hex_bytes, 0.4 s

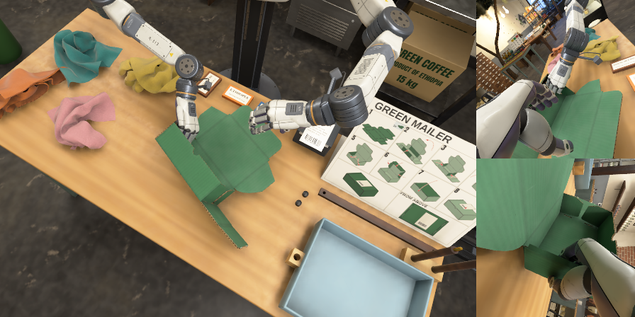R -138 821 442, -61 67 -43, 59 2 -81, 4, tips 15 43 122, 20 62 125, 4 63 124, -12 63 120, -27 65 109. L 132 683 428, -25 97 8, 95 26 -16, 69, tips 15 -4 125, 21 -87 126, 4 -87 126, -13 -88 122, -27 -88 110. Base. Camera 884, 6 90 43, 100 -7 0

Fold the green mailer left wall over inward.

7C15738706A6A9663FFFF80080080080080080080080080080080080080080080083A7E483E80D7E580758D8037D27FF7FF80A8028017EE8018008078017FE823802800800800
